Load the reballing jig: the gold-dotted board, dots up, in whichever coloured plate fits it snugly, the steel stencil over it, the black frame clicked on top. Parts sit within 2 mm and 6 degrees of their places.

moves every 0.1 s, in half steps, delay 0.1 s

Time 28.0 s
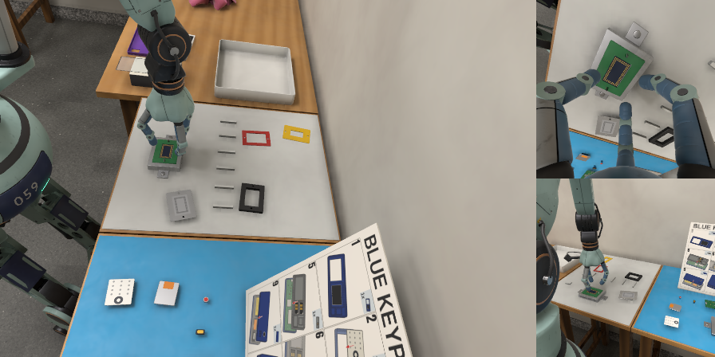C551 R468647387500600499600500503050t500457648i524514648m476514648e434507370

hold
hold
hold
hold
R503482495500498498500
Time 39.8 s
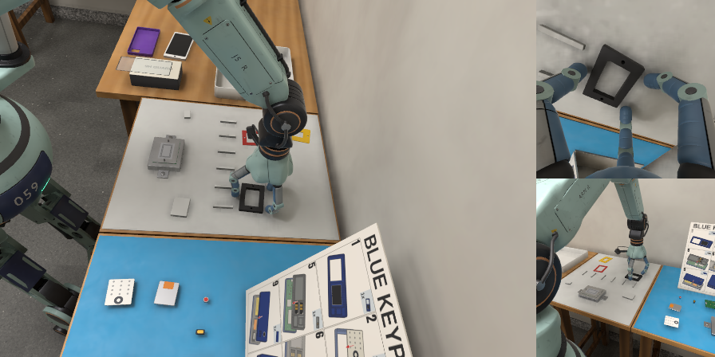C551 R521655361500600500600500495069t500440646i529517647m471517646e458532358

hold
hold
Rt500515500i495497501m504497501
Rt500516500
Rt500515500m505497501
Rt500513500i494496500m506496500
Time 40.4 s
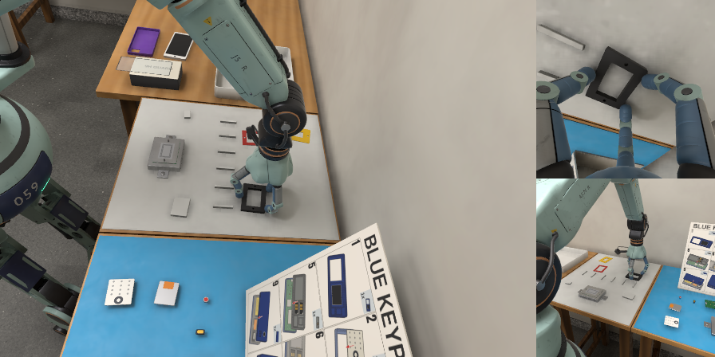C551 R520655361500600500600500495057t500452647i526516648m473516648e458532358

Rt500514498i493494498m506495499
Rt500516498
Rt500517497i496495499
Rt500515497i500497500m501497500
Ri501497500m500496500
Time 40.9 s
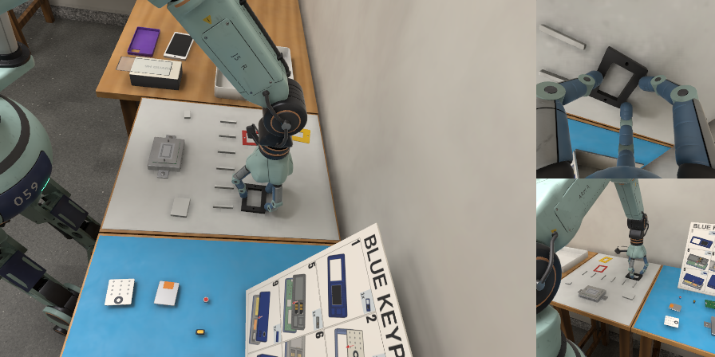C551 R520654361500600500600500495047t500460646i523515648m477516648e458532358

Ri502496500m499496500
hold
hold
R500494500
R500482500
R500460500
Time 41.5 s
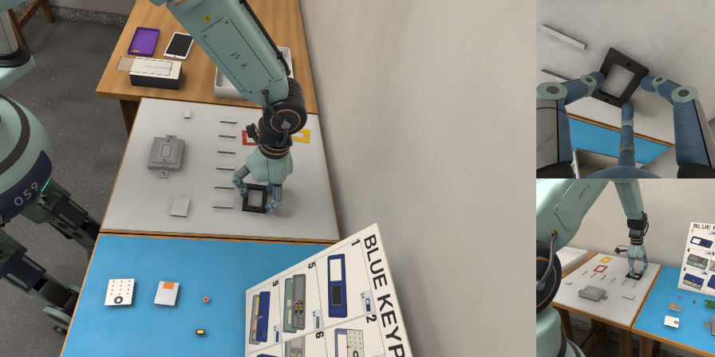C551 R521652361500600500600500495048t500462646i523517648m476517648e457530358

R494444501
R474444514
R447452528500498498500
R424470537
R411486541500496498500
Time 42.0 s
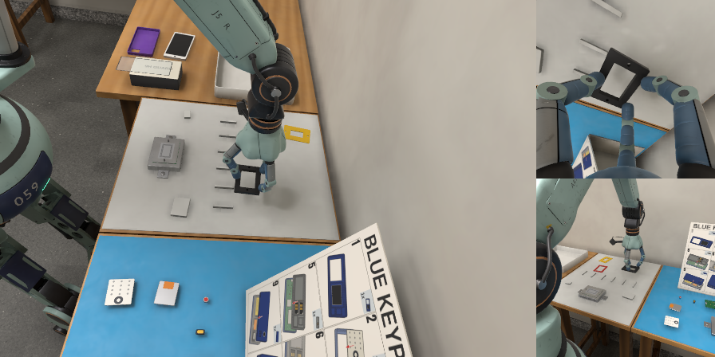C551 R510640366501600500600499496048t500462646i523517648m476517648e447517360

R407496544
R408498546500496500500
R408500546502496500500
R405500545502496500500
R407502544
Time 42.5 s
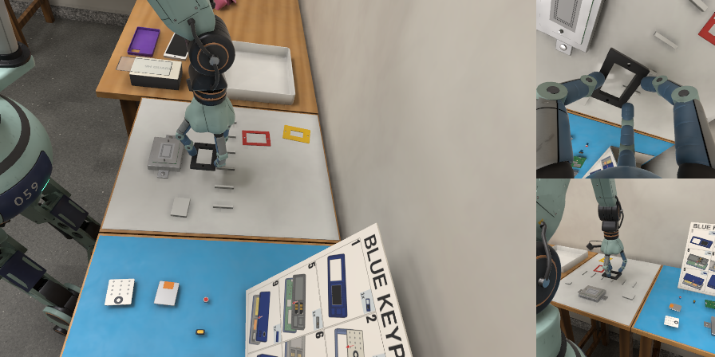C551 R485639378503600500600497500048t500462646i523517648m476517648e434506365

R411506543500498500500
R426512536500498500500
R445518528500498500500
R468524515
R487526507
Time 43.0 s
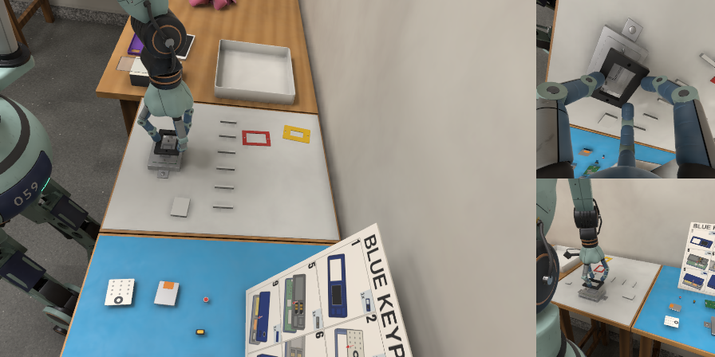C551 R467643386504600499600496501048t500462646i523517648m476517648e429503369

R496516501
R500506500
hold
R500500500
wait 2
R500506500502498500500
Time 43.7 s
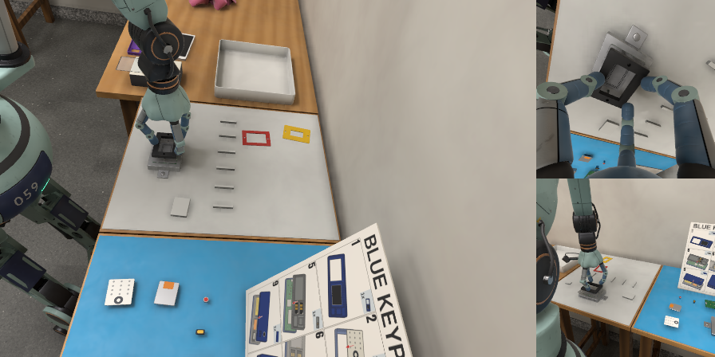C551 R467645387504600499600496501048t500462646i523517648m476517648e431505370

R500512498502498498500
R498516498
R498516500
R500510500
hold
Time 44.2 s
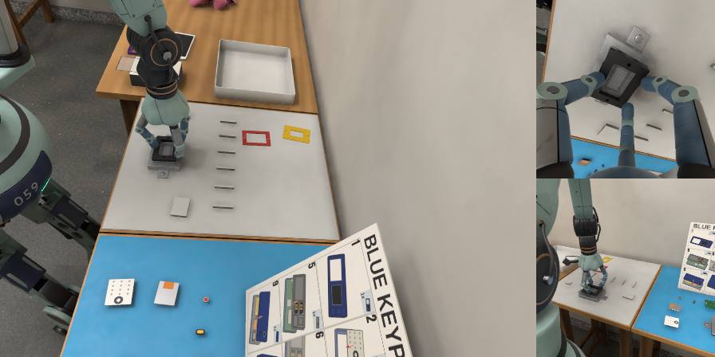C551 R466649387505600500600495502048t500462646i523517648m476518648e433506371

hold
R502508500
R502514500
R502516500t500497500
R502518500t500495501
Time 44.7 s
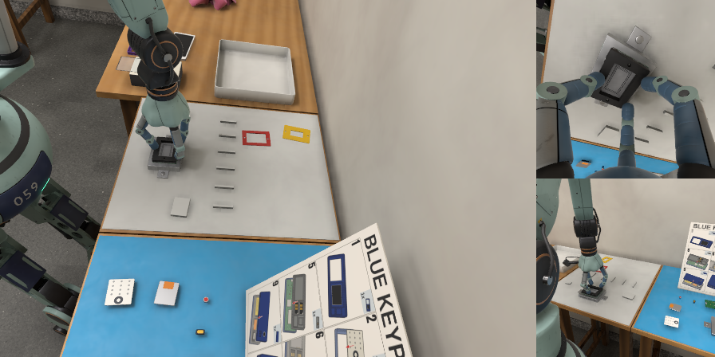C551 R466649387504600500600496502048t500463646i523518648m476518648e434507371

R502520500t500497501
hold
hold
R500512500
R500504500
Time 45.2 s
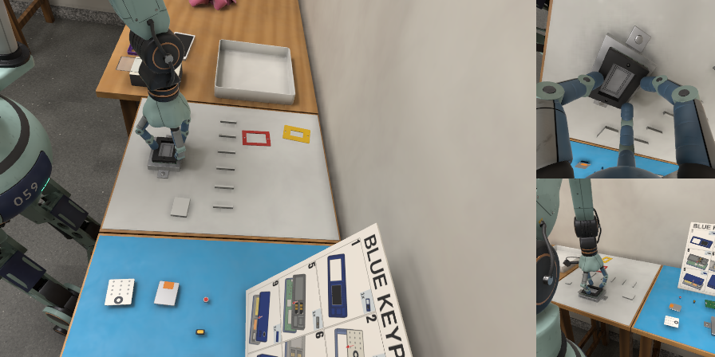C551 R467649387504600500600496502048t500461645i523517648m476517648e434507371

R498498500
R498494498
R498494498
Ri500496499
Rm501496499
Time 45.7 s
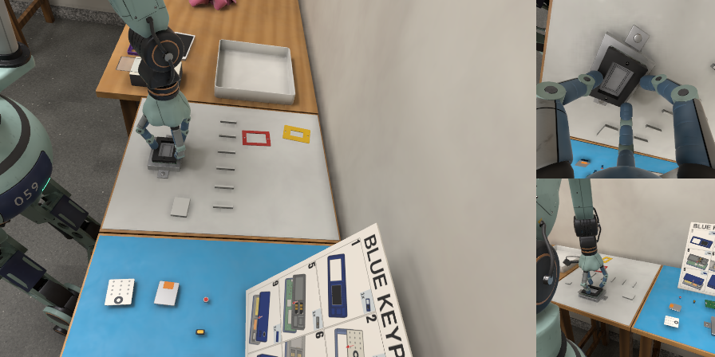C551 R467648386505600500600495502049t500460647i524515648m475515648e433506370

Ri500498500m500498500
Ri500499500
hold
Rt500488500i503504499m497504499
Rt500485501
Rt500485500i503504499m497504499
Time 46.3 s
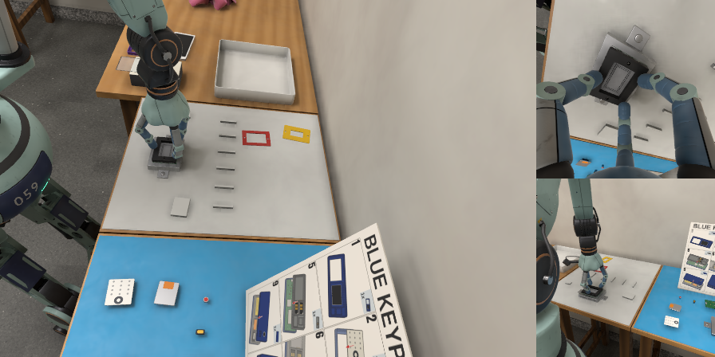C551 R466648386505600500600495502053t500454647i525513647m474513648e433506370

Rt500490499i504503499m497503499
Rt500494499i503502500
hold
Rm499500500
hold
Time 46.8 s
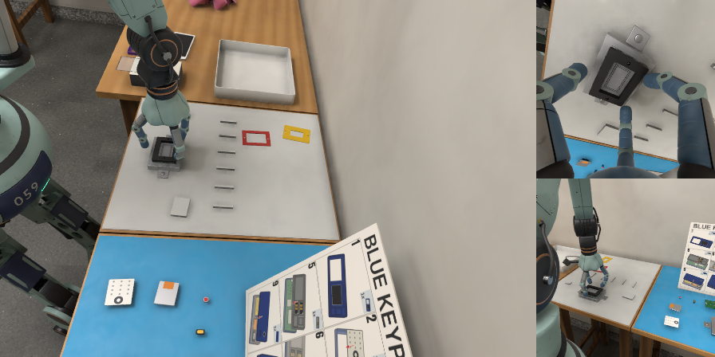C551 R466648386505600500600495502069t500440646i530517647m471517647e433506370

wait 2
R500476500
R502450502
R507426503501500494500
R515412505503500487500
R533410509509500476500
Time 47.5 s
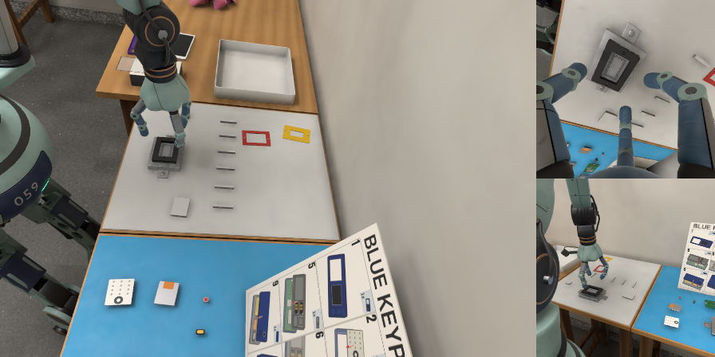C551 R468634387510599501599490502069t500440646i530517647m471517647e420498366

R548416512513500465500
R550426514513500463500
R544440513511500467500
R533456511509500474500
R522472506506500482500
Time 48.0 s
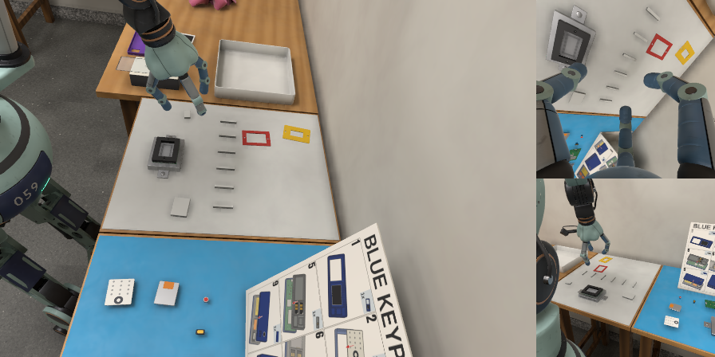C551 R481615391539591511592461499069t500440646i530517647m471517647e404492361

R511486504
hold
hold
hold
hold
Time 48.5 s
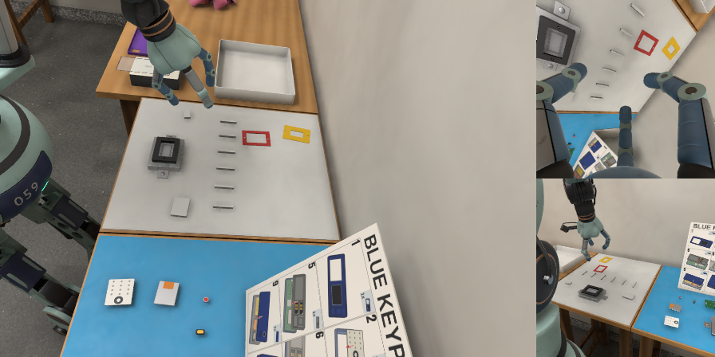C551 R482613391542590513591458499069t500440646i530517647m471517647e403492361

hold
hold
hold
hold
hold
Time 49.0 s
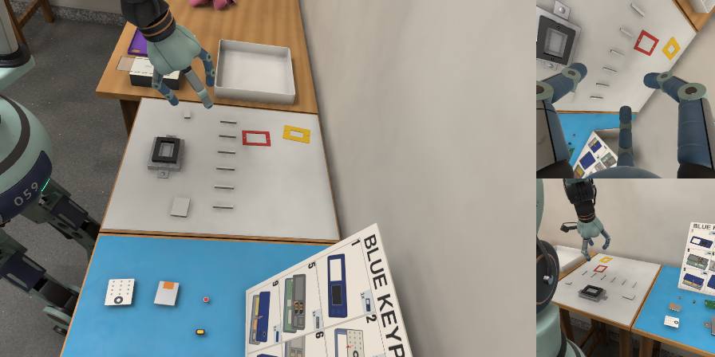C551 R482613391542590513591458499069t500440646i530517647m471517647e403492361

done
